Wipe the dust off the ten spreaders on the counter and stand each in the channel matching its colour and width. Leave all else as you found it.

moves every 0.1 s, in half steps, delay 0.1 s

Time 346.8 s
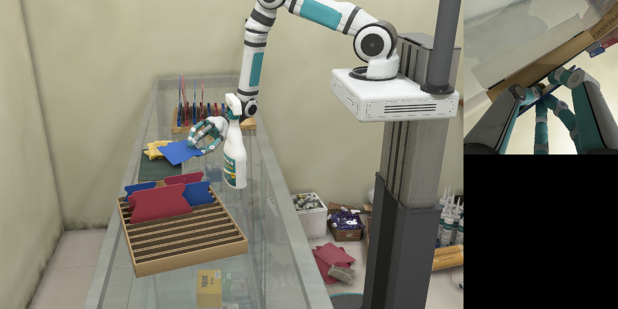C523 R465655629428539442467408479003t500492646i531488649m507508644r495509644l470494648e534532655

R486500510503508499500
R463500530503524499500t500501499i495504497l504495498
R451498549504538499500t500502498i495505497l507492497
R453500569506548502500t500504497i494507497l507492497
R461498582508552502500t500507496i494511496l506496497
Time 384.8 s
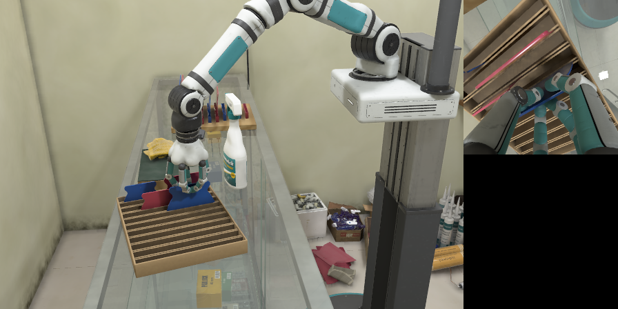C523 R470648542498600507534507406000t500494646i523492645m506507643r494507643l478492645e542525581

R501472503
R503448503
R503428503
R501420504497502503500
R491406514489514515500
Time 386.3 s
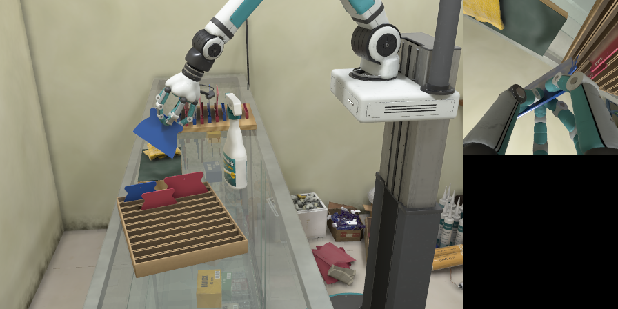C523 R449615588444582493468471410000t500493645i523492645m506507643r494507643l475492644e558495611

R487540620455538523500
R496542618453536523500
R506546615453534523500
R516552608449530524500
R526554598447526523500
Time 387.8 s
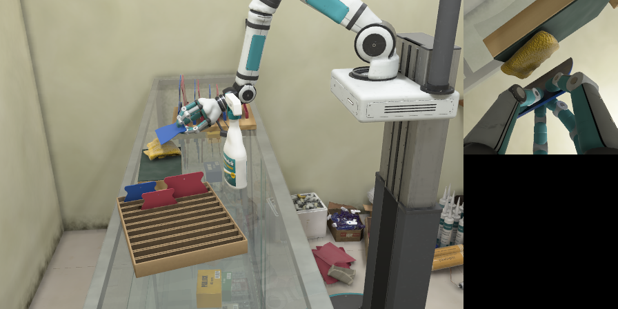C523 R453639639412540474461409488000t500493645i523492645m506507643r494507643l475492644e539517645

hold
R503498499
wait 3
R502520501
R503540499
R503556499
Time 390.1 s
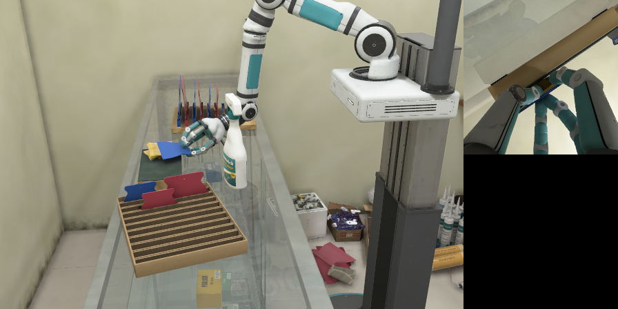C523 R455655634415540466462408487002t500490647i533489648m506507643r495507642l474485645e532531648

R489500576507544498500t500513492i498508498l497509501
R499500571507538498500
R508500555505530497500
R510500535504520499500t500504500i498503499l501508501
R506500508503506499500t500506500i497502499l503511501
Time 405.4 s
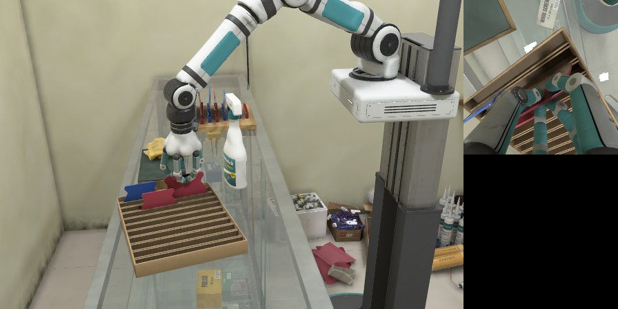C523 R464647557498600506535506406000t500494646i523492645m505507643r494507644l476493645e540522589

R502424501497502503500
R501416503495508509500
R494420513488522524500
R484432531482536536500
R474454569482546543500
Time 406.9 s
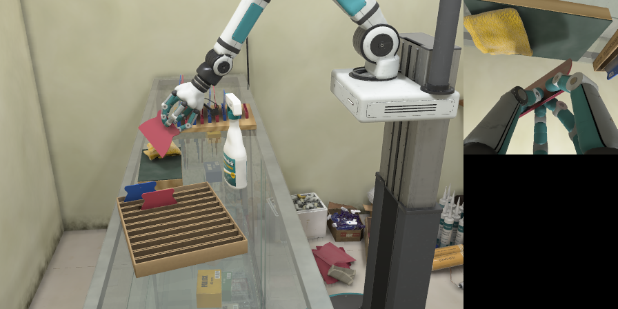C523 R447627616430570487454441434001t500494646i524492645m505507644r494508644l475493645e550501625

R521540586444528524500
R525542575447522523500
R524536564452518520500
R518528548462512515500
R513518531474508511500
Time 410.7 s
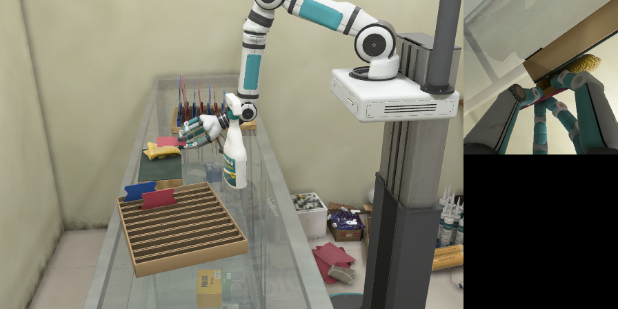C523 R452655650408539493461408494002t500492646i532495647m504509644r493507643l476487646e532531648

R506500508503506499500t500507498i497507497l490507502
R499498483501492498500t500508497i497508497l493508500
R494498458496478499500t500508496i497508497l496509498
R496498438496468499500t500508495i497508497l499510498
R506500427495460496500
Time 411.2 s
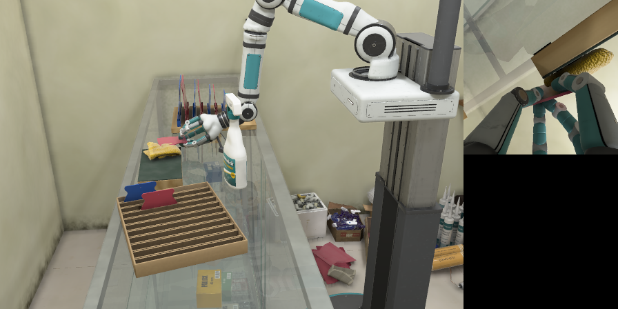C523 R452655647409539488461408493003t500493647i530497646m503509644r492507643l470488647e532531647

R518502422495456496500t500501497l504506499
R529502429495458496500t500501496l506509498
R532502439495464496500t500502495l507511498
R529502455495472494500t500503497l507512498
R522502471497482495500t500504499i499511497r508487491l504511498
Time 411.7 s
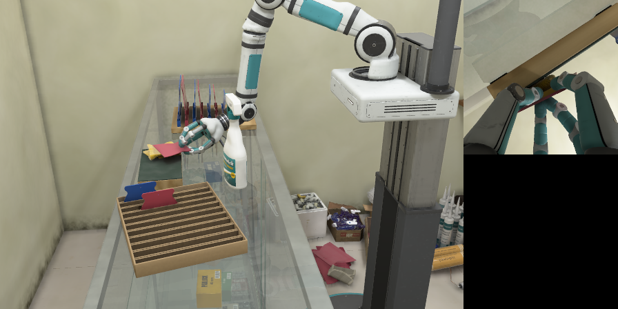C523 R457655629419539457464408484005t500492644i530494646m505510645r493510644l475492646e532531648

R508502494499494497500t500505500l500508498
R494502513501506498500l496496500
R481502534503520499500l495494500
R473500552503530499500l495493499
R475502567504538499500l495496499
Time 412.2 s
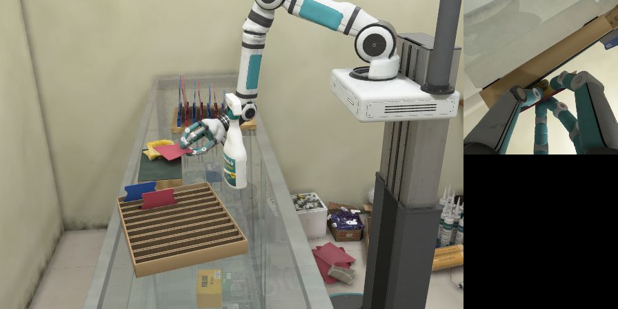C523 R456655631417539461464408485005t500493646i530495646m505511645r493510644l473489646e532532648

R478500575506542500500t500506497r508489492l496501500
R487500574505542497500i498508497l498507501
R493500567505538497500
R500500552504528499500
R504498535504518499500l506508499
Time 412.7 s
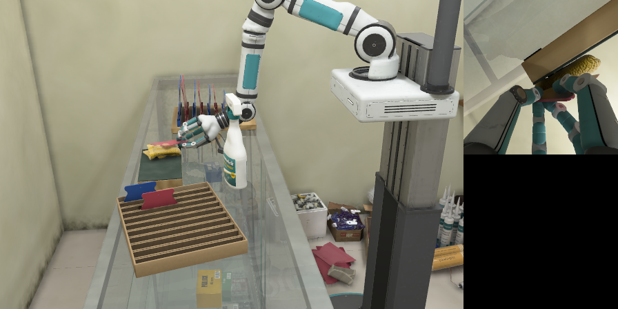C523 R451655649409540492460408493002t500492647i530500644m503510644r492505643l469487647e532531647

R503498518503510499500l505510500
R503498505i499504499l504512500
R502498501500502500500l506512498
Rl508513496
Rl508513495
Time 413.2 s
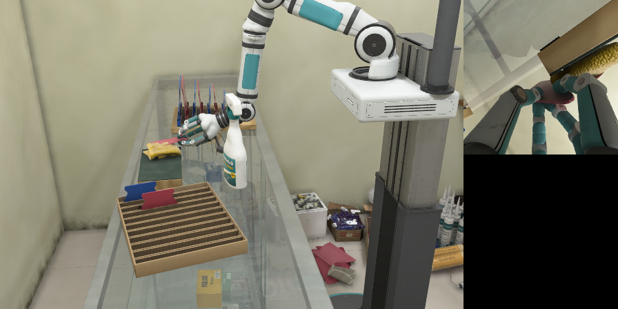C523 R451655653409540498460409495002t500492647i530500644m503510644r492506643l471489649e532531647

R501494496
R501490490
R501488484
R500488479
R502490475
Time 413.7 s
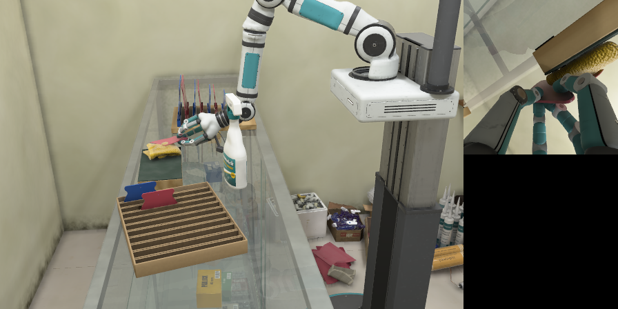C523 R451654651409540498460409495002t500493646i531500644m503510644r493506643l473490648e532529644

R505494472
R505496470
R504498468
R503498471
R503498476l500501499
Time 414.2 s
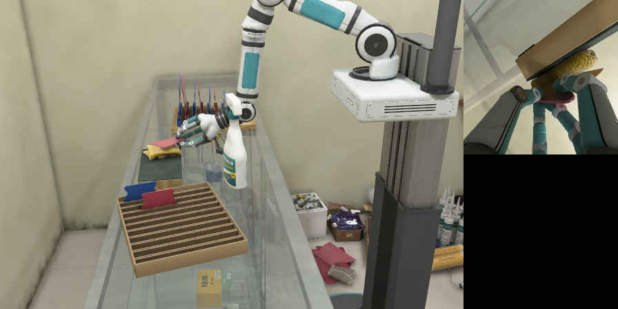C523 R451653643409540498460409495002t500493647i531499644m503510644r493506643l473490648e531528638

R504498487l500502498
Rl499503498
Rl500506498
Rl501508498
Rt500494500i507498500m506502502r497509504l493502499
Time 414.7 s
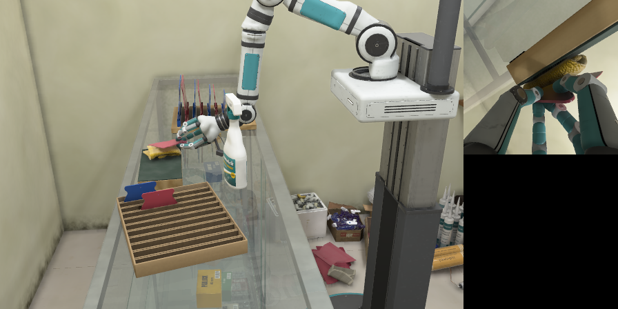C523 R452653640408540498460409495002t500492647i531500644m503509644r492506643l472488646e531528637

Rt500492500i506498499m506503501r498508503l493501499
Rt500492500m506504501r497508503l494500499
Rt500492499i506499498m505504500r496507501l492495500
Rt500497500i508498500m505506501r497506501l491494501
Rt500501500i510497501m504505502l490494501
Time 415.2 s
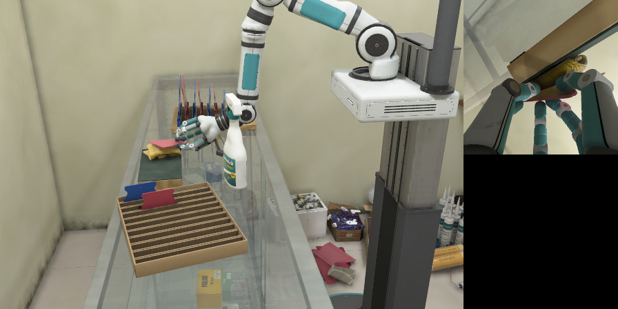C523 R452653640409540498460409495020t500482646i538498643m510514645r488515646l463487645e531528637

Ri510496501
hold
hold
Ri501497501l499500500
Ri499495502l499501501
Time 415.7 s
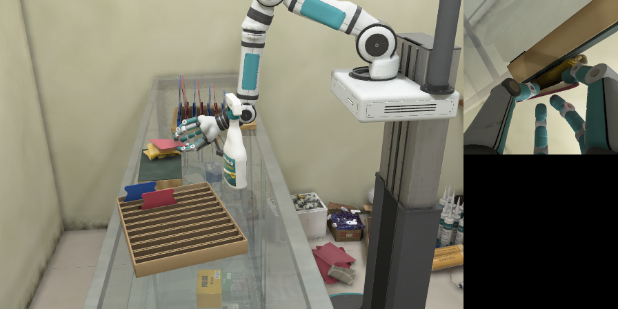C523 R452653640409540498460409495024t500484646i549493644m513518647r487518647l455483646e531528637

Ri498494502
Ri498495502l499501500
Ri499496501l500501500
Ri499496501
hold
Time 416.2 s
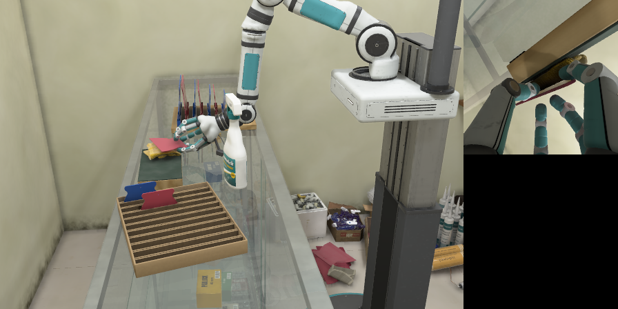C523 R452653640409540498460409495024t500484646i548488646m513518647r487518647l454484647e531528637

hold
hold
hold
R502502501497490503500
R502506501494480505500
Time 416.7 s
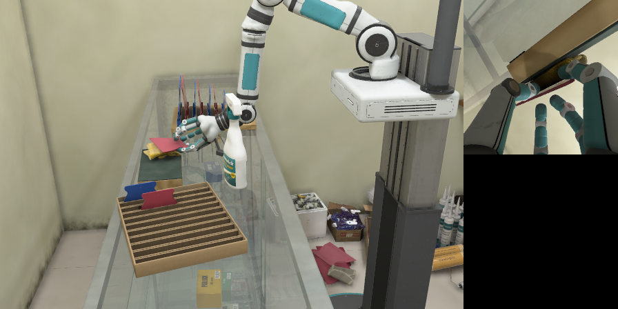C523 R452653640408540498460409495024t500484646i547487647m513518647r487518647l454484647e531528638

R501504503492472506500
R499500504491468508500
R499498504489466507500
R497498503489466507500
R495498503491468508500
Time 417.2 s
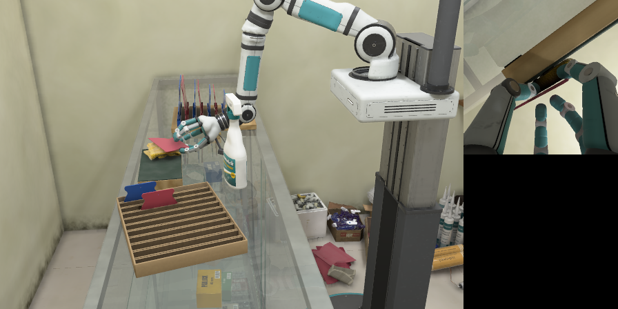C523 R451653640411534470467406493024t500484646i546485647m513518647r487518647l454484647e532534651

R496498501494474506500
R496496499497486503500
R497496497
hold
hold
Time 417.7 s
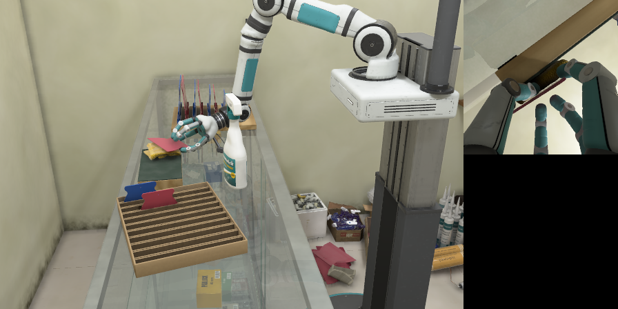C523 R450653639415529456471405492024t500484646i546485647m513518647r487518647l454484647e532538655

hold
hold
R497498497509496492500
R494496494517492485500
R492494491515494486500
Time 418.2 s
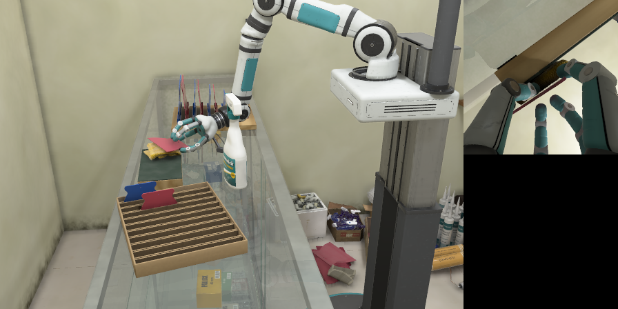C523 R449653639417534456468406487024t500484646i546485647m513518647r487518647l454484647e533534653

R492496493507498490500
R495498496504500495500
hold
hold
hold
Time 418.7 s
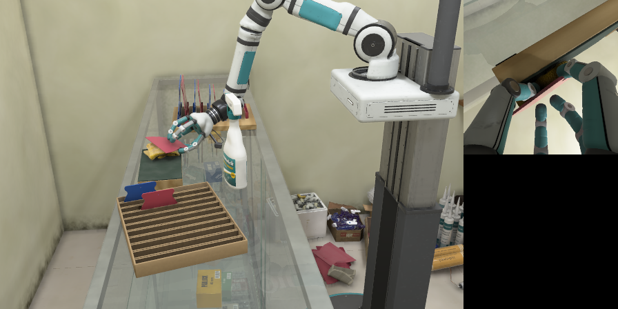C523 R447653638420542457462409481024t500484646i546485647m513518647r487518647l454484647e533532651

Rt500509500m496495500r503495500
Rm493490495r507490495
Rt500508499m492489494r507490494
Rm492490493r507490493
Rm493490493r506491494
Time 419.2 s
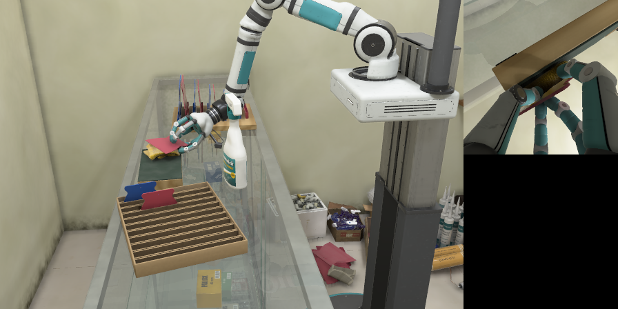C523 R447653638420542457463409481005t500492647i546485647m506509643r493509642l454484647e533532651

Rt500505497m493490492r506491494
Rt500507496m493491493r506492495
Rt500510494r507493495
Rt500513493r507493495
Rt500515491m492493494r507492494
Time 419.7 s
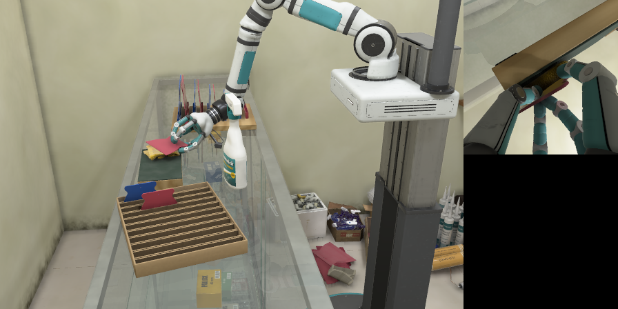C523 R447653638420542457463409481001t500490647i546485647m506505641r494506642l454484647e533532651

Rt500517490m491492493r508492493
Rt500518489
Rt500520487
Rt500521486
Rt500521485m492492492
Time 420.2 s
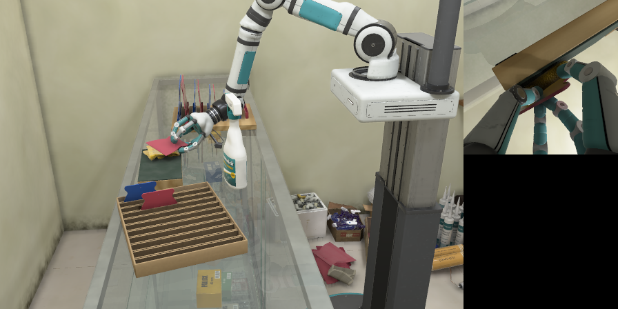C523 R447653638420542456463409482001t500492647i546485647m506506642r494507642l454484647e533532652

hold
Rt500502499
Rt500502499
Ri491503500l508503500
Rt500508496i493502501l507503501
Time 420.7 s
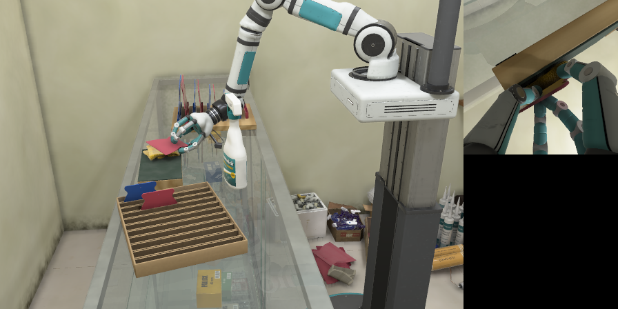C523 R447653638420542457463409481001t500489648i545485647m506504641r495505641l455485647e533532652

Rt500511494i493502501l506503501
Rt500514492i494503502l505503502
Rt500516491l505503502
Rt500518489i494504501l506504501
Rt500519488i493504500l507504500
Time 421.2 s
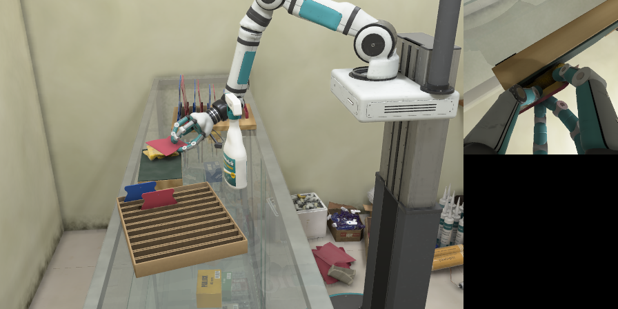C523 R447653638420542456463409482001t500491647i539488650m506505641r495506642l463488650e533532652

Rt500520487l504502500
hold
Rt500502498l502501500
Rt500502498
Rt500504497l503502500
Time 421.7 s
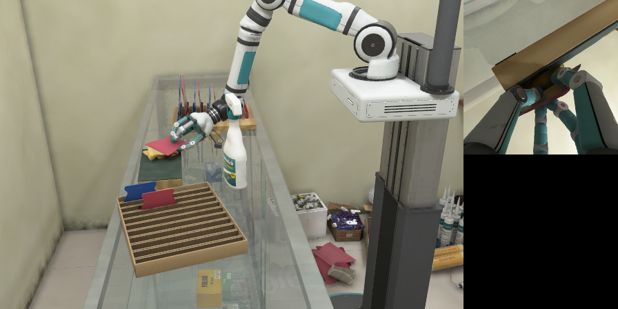C523 R447653638420541457463409482002t500491647i535489650m506506641r495507642l466489650e533532652

Rt500506496
Rt500508495
Rt500510495
R503492499501500498500
R503482499
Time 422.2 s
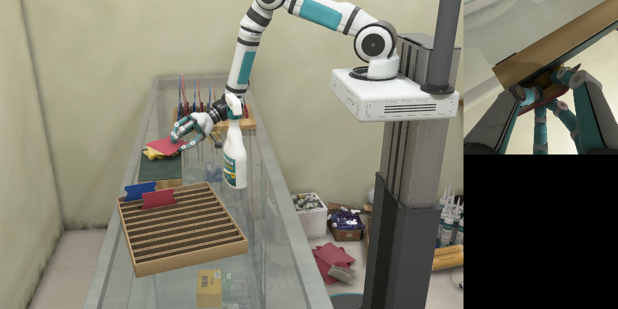C523 R448652638420542457463409482001t500492647i534489650m506506641r495507642l467489650e533532651

R501468498
R501456498t500503498l502502499
R502446501t500505498i497502500l502502500
R502444501t500507496i496503500l503501500
R502454501t500509495
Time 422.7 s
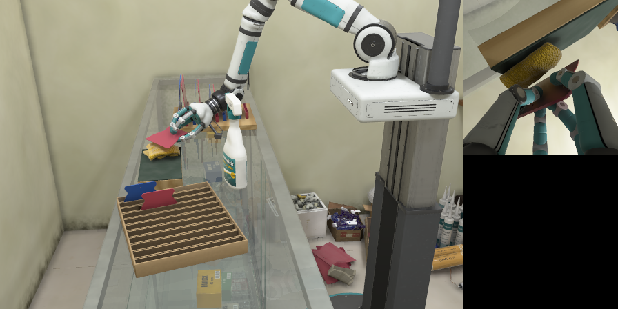C523 R447641638420542457462409481000t500491647i532490650m506505641r494506642l469491650e537522650

R503470499t500511494l502502500
R502484501t500512494i499502500l500502500
Rt500513493l499502500
Rt500514492i500502500
hold
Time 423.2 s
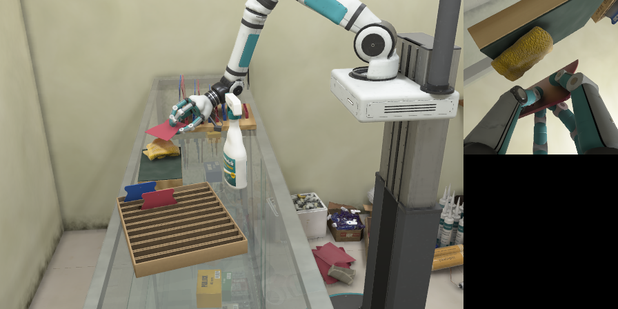C523 R447637638420542457462409481000t500493647i531491650m506506641r494506642l469492650e539519649

hold
R513494512505506497500
R528486530510514495500
R546476552520524490500
R561470572528532486500
R572464584529536482500
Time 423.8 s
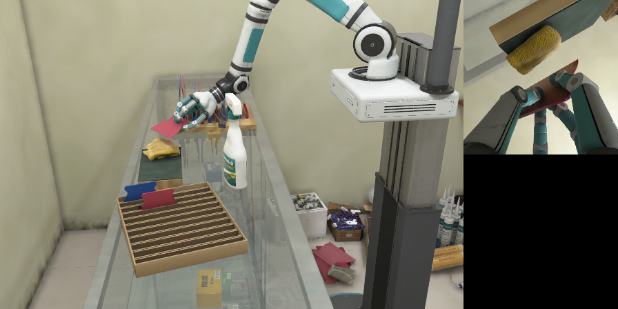C523 R454635646418550472455414477000t500493647i531491650m506506641r494506642l469492650e547509647

R575464589529536480500
R575462589528536477500
R574460591524534476500
R574458592521530473500
R570458596520526471500
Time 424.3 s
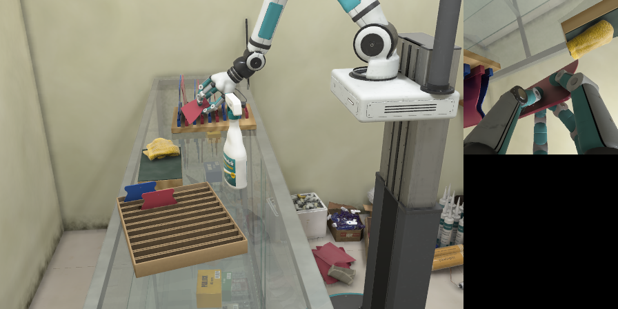C523 R473625671427568510432431476000t500493647i531491650m506506641r494506642l469492650e565492643

R567456599517520467500
R565458600515516465500
R561462607513514464500
R559470613510512463500
R554484622504512461500
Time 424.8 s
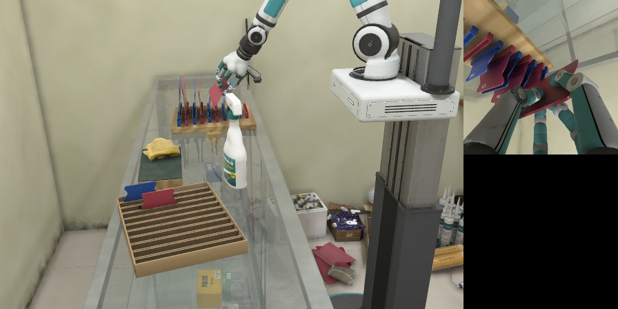C523 R491617697453583530412457480000t500493647i531491650m506506641r494506642l469492650e576487643

R548500628499510462500
R533524628494510467500
R519542626488512473500
R505554617483512482500
R495558603482508490500
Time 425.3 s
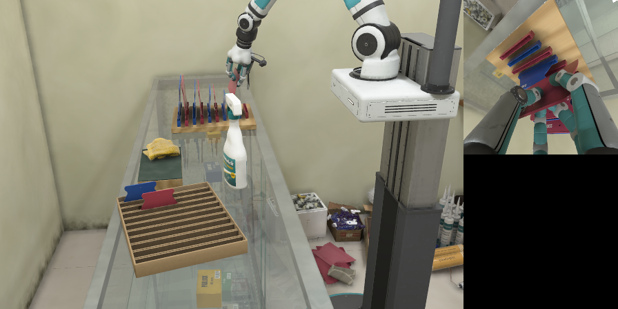C523 R501622729482594527402484491000t500493647i531491650m506506641r494506642l469492650e568499662

R492550579487506496500
R493534555492502498500
R498516527496500501500
R502504507
R503498499
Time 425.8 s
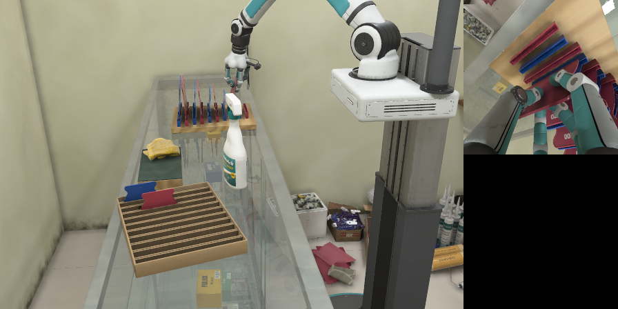C523 R499632745486597518401487495000t500493647i531491650m506506641r494506642l469492650e563511673

hold
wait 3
R503496497
hold
hold
R507512485502502501500
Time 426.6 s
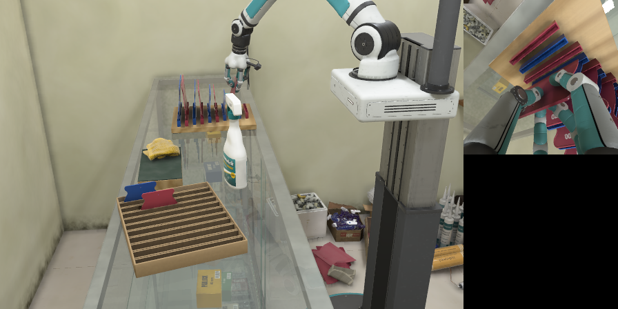C523 R499632745486597518401486495000t500493647i531491650m506506641r494506642l469492650e563510673

R511528478504504501500
R508532482
R501526492
R497524497
R494524498
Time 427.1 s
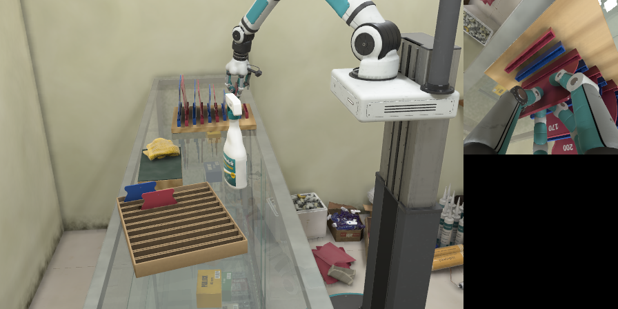C523 R499639742486597520401486497000t500493647i531491650m506506641r494506642l469492650e561512673

R490522497501494511500
R489518496502488521500
R492516498502490521500t500502498l501502500
R496516499502494513500t500502497
R499512497t500504496l501502500
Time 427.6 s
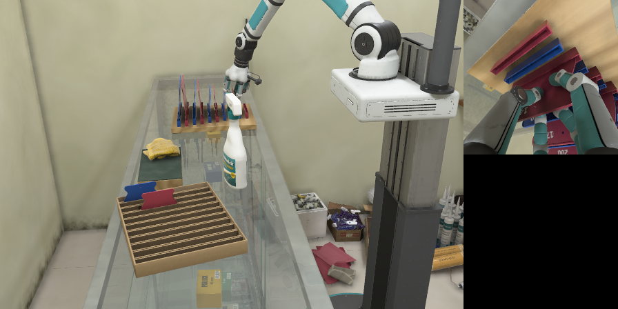C523 R496645742473594520404475491002t500492647i531490650m506507642r494507642l469491651e561515675

R501506496t500506496
R503500497499500502500t500507496
R503500497t500508497
hold
Rt500494499i509497500m503505500r497505500l491497500
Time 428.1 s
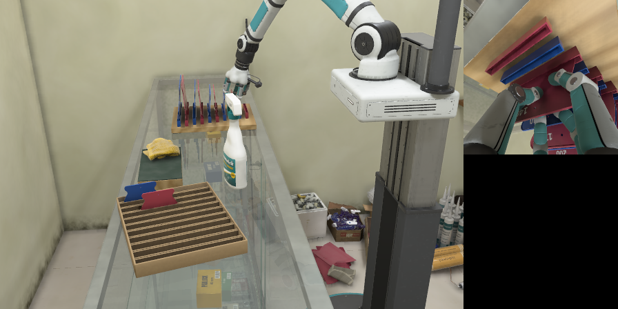C523 R496646742472594520404473490001t500492646i531490650m506507642r494507642l469491651e561515676

Rt500492500i508497500m504505500r496505500l492497500
Rt500492500i508497500m504505500r496505500l492497500
Rt500496500i507498499m504506502r496505502l493498499
Rt500501500i505499498m501503503r498503503l494498498
Ri504499498m499499502r501499502l495498498
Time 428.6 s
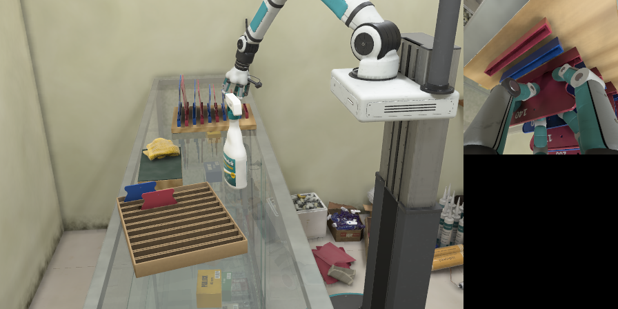C523 R496646742472594520404473490018t500484646i541486650m510513642r490513643l460487650e561515676

Rt500502501i501500498m498497501r502498501l498499498
Ri500500498m499498501r501499501l500500498
Rm500500502r500500502
hold
hold
R505480497500498500500
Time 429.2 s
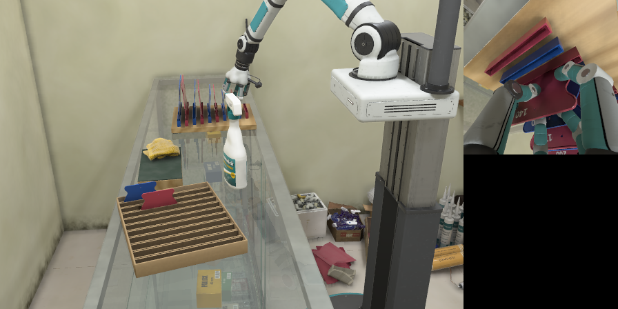C523 R496646742472594520404473490015t500486647i542486647m510513646r490513647l457486647e561515676

R507460498501496498500
R509434499
R505420491501496498500
R481426460501484496500
R452442426501468490500
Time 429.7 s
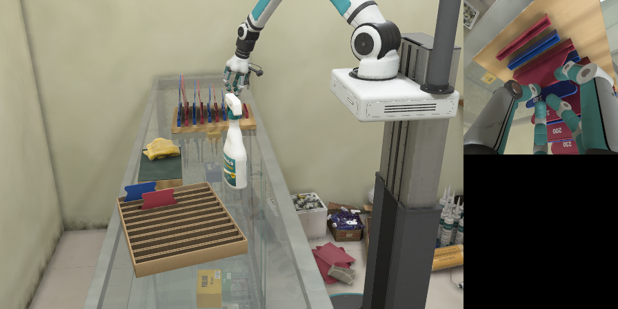C523 R495631739472594518405475484015t500486647i542486647m510513646r490513647l457486647e565506670

R430454402502460488500
R422462396501460490500
R420470393501464492500
R423478392500466494500
R426490390500466494500
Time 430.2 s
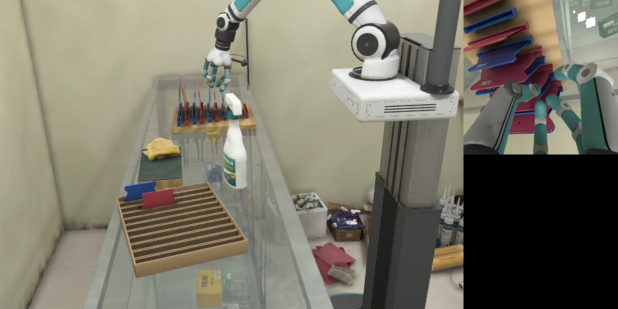C523 R475622712476596511414484452015t500486647i542486647m510513646r490513647l457486647e558503657

R426502390500464494500
R423518392498466493500
R419530397498468493500
R417538403500468494500
R418542407499468496500
